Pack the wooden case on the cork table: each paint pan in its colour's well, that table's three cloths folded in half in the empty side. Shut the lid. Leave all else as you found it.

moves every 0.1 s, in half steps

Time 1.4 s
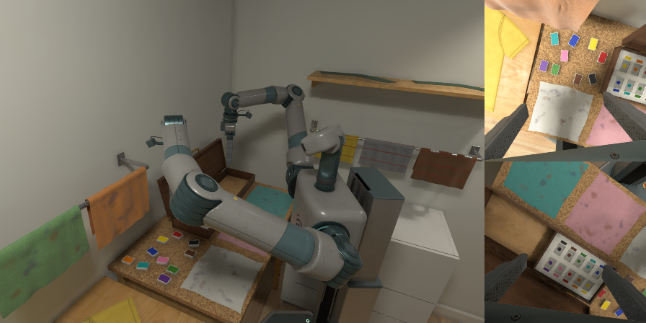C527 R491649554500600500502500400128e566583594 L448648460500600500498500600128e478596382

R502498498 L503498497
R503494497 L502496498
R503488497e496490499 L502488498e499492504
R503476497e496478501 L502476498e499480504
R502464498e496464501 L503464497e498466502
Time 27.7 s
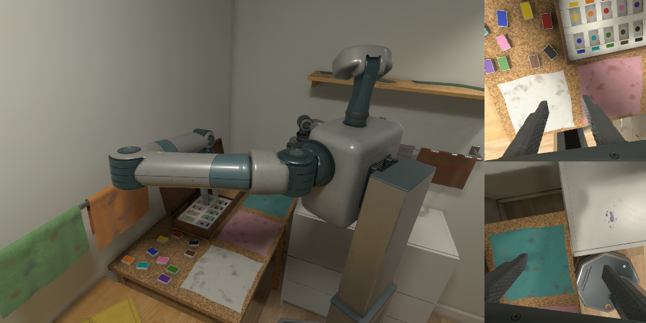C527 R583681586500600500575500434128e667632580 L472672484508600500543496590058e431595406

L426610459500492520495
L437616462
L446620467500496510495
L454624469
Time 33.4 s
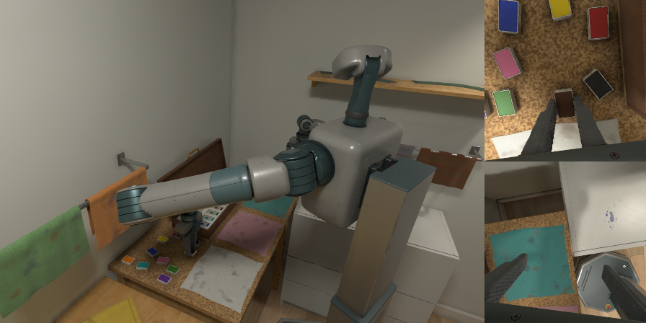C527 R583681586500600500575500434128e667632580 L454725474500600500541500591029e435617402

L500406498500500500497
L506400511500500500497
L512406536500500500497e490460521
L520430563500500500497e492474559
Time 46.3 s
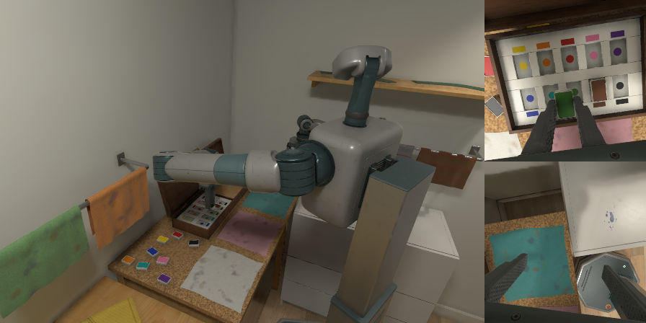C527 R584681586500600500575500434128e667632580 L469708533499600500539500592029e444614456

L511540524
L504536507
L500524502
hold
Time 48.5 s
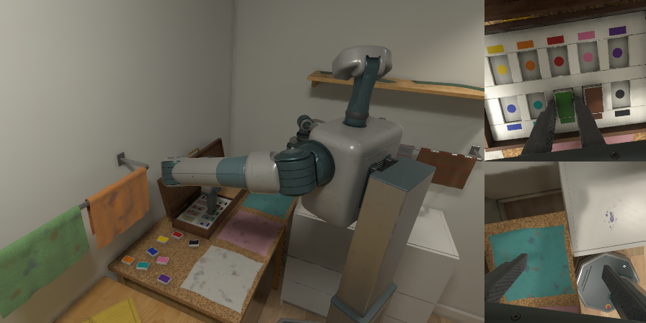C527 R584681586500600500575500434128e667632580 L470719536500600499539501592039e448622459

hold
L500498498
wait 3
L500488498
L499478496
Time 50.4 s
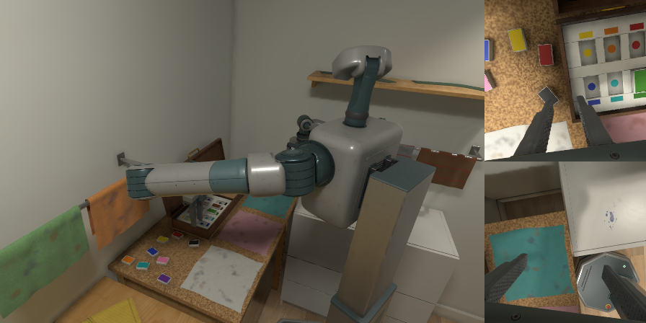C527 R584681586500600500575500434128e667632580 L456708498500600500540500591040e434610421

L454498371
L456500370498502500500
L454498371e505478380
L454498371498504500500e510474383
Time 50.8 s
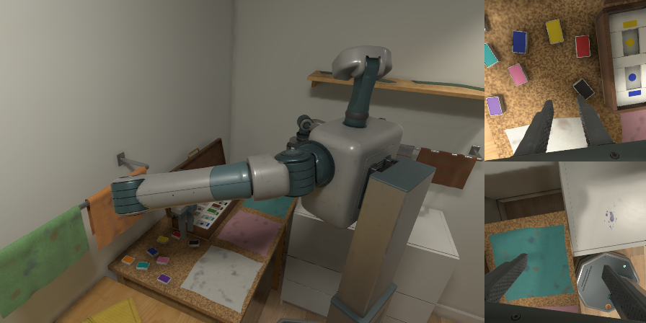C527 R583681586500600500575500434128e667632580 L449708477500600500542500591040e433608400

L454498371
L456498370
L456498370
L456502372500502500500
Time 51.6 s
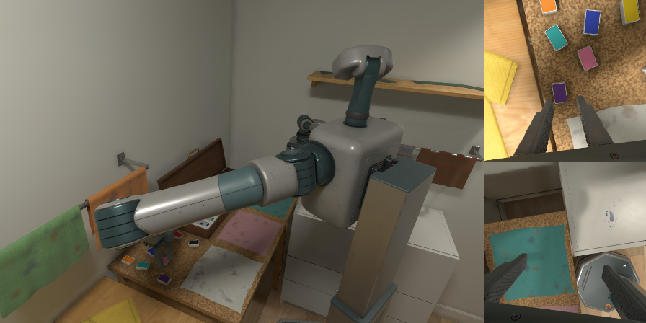C527 R583681585500600500575500434128e666632580 L435712440500600500543500590040e441603367

L497580484e493524524
L501574496e489524535
L502562498
L504550499500500500500
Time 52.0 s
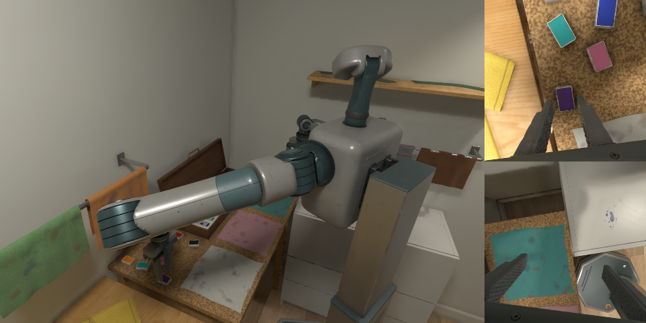C527 R583681586500600500575500434128e666632580 L434725439500600500544500590040e440607370

L502536498
L502524498
hold
L502504500
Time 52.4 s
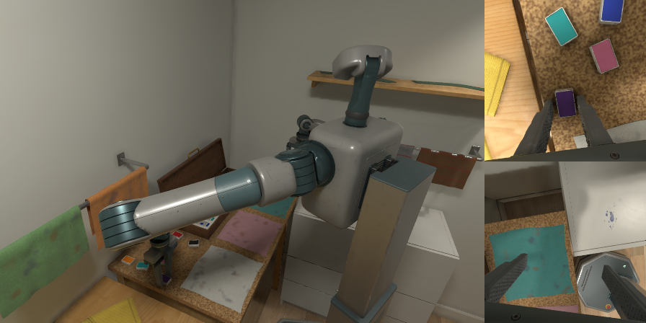C527 R583681586500600500575500434128e666632580 L434730439501600500544500590040e439609373

hold
L502500500500500500497
hold
L502498500500500500497
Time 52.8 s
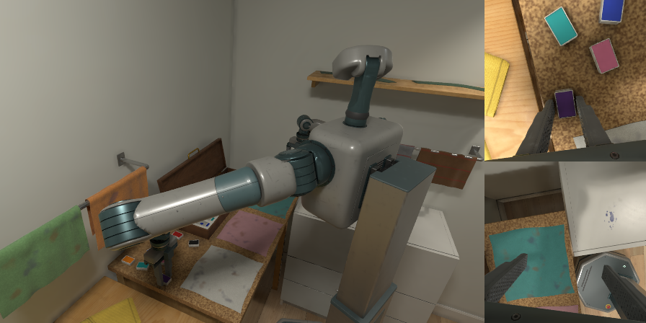C527 R583681586500600500575500434128e666632580 L434730439501600500544500590037e439609373

hold
L502498498500500500497
L502498498
L502498498500500500497
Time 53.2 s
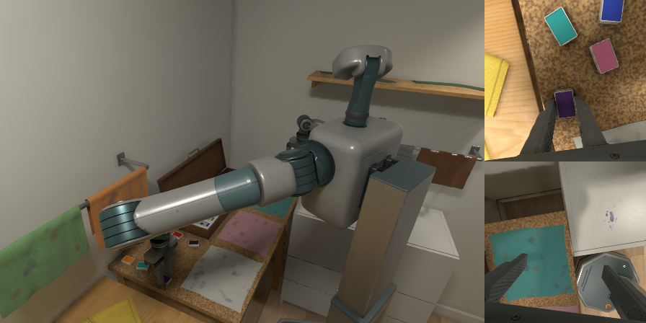C527 R583681586500600500575500434128e666632580 L434730439501600500544500590031e439609373

hold
L502498500500500500497
hold
L502498500500500500497
L502498500500500502497
L502498500500500502497
L502498500500500500497
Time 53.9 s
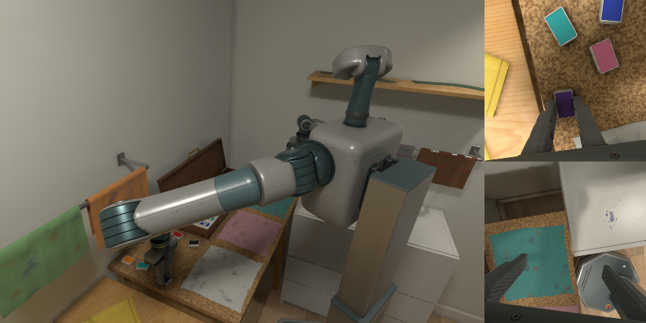C527 R583681586500600500575500434128e666632580 L434730439500600500544500590029e439609373

L502498498500500500497
L502498498500500500497
L502498500500500500497
L502498500500500500497
L502496500500500500497
L502490500500500500497
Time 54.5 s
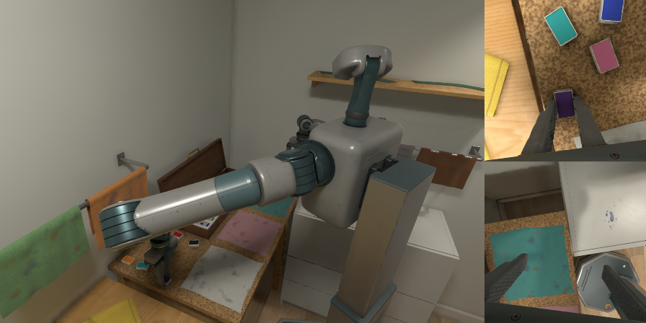C527 R583681586500600500575500434128e666632580 L434730439501600500544500590029e439609373

L502478500500500500497
L502458500500500500497
L502436500500500500497
L502412500500500500497
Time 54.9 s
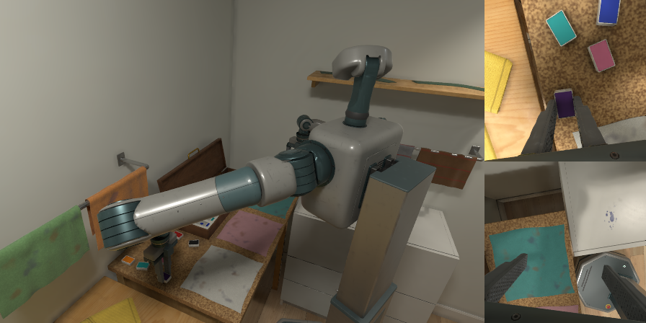C527 R583681586500600500575500434128e666632580 L434725439501600499544500590029e440607371

L503396505500500500497
L508402529500500500497
L515418562500500500497
L524448593500500500497e472498571
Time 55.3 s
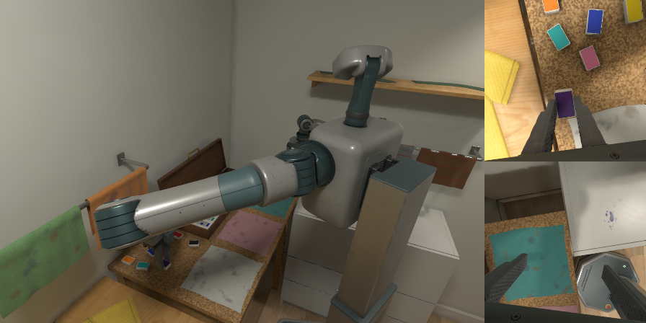C527 R583681585500600500575500434128e666632580 L436709444500600500543500590029e439602370

L529472615500498500497e465508604
L531490624
L531496626
L533498626
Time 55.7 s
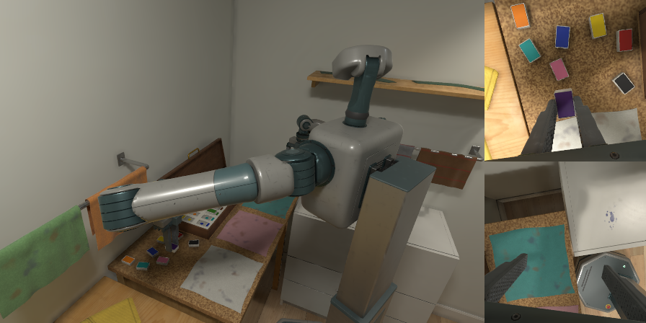C527 R583681586500600500575500434128e666632580 L439707461501600499543500590029e435604384

L533498626
L533498626e487518628
L532498628502498500500e492512633
L532498628e498510633
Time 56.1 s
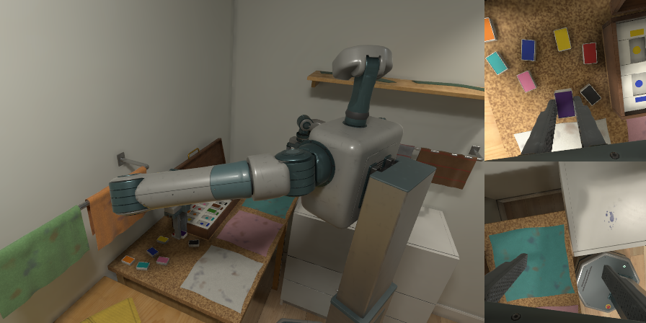C527 R583681586500600500575500434128e666632580 L444707481501600499543500591029e433607403

L534498628e505516628
L533496626e511516629
L533496626500498502500
L531498626
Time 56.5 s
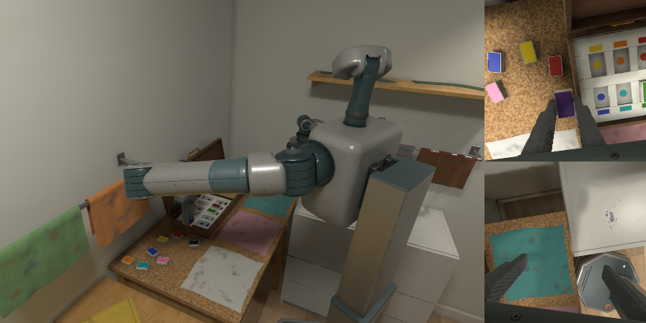C527 R583681586500600500575500434128e667632580 L449707501501600499542500591029e434609423

L532496628
L531498626
L531498626
L531498626502498500500e549514622
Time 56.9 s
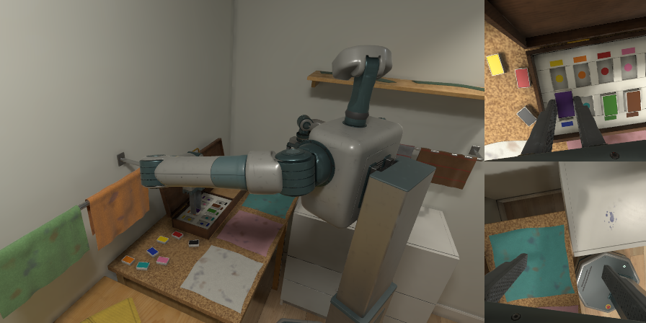C527 R583681586500600500575500434128e667632580 L454707522500600499541501591029e439612443

L531498626e555512621
L533498624502498502497e561510622
L531498624e569514620
L531496624502498502497e577514619
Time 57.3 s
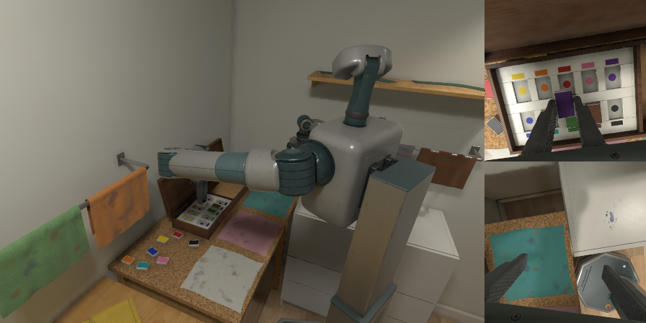C527 R584681586500600500575500434128e667632580 L459707542501600499540501592029e448613462

L530498618502498500497e582512617
L527506607502498500497e586518606
L523516589
L515530562502500502497
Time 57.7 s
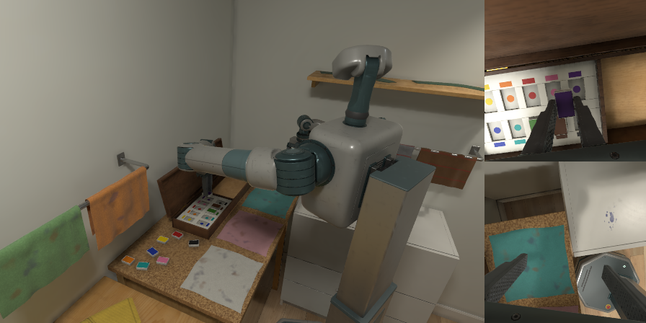C527 R584681586500600500575500434128e667632580 L463708560501600499539500592029e460615479

L510540535502500502497
L503538514502500502497
L500530502502500502497
L500518498502500502497
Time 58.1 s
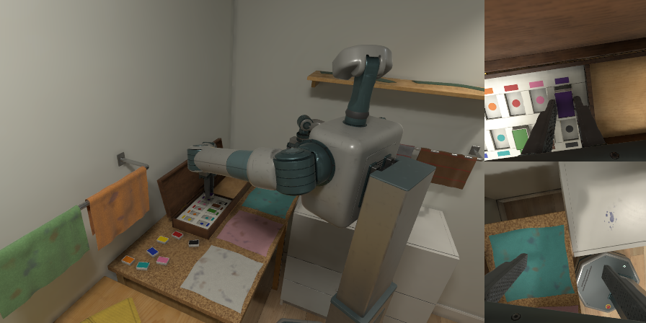C527 R584681586500600500575500434128e667632580 L464714565501600499539500592029e467620484

L500506498500500502497
L502500498500500500497
L502498498500500500500
hold
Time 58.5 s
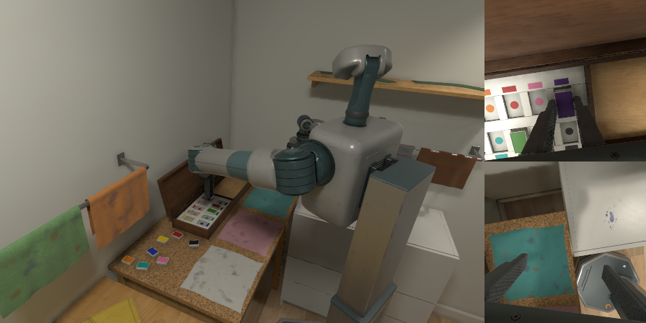C527 R584681586500600500575500434128e667632580 L464715565500600500539500592029e467621484

hold
L497504495500500500497
L497508495500500500497
L497514495500500500497
L499514496500500500497
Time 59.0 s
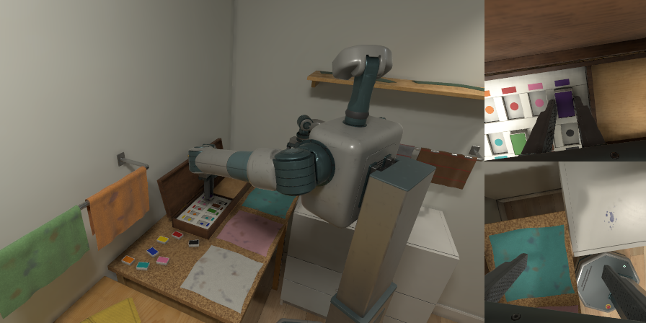C527 R584681586500600500575500434128e667632580 L464716565500600500539500592029e468621484

L501514496
L501510496500500500497
L499508496500500500497
L499504496500500500497
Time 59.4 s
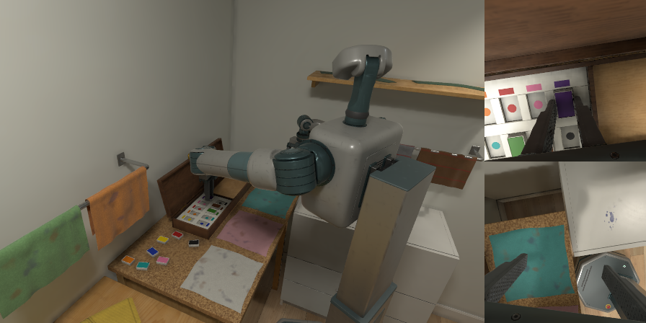C527 R584681586500600500575500434128e667632580 L464719565500600499539500592029e469623485

hold
hold
hold
L501498496502500500510
L501498496502500500508
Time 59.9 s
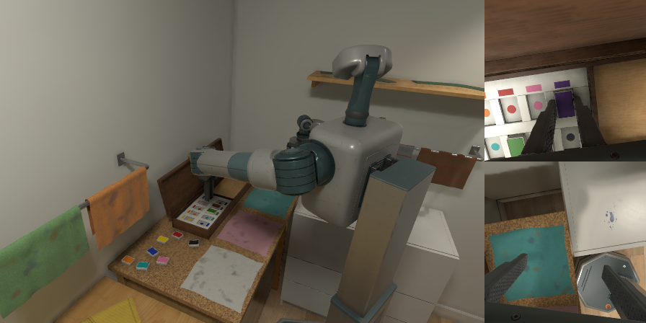C527 R584681586500600500575500434128e667632580 L464719565500600499539500592037e469623485

hold
L499498496500500500500
hold
hold
